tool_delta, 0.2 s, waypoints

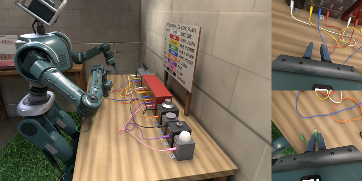R -187 502 1078, 10 91 40, 96 0 -26, 10. L -144 447 1406, 41 91 6, 17 -1 -99, 26. Base. Camera 579, 0 40 92, 100 -1 0

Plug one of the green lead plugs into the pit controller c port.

R523531506489500524490 L500500500
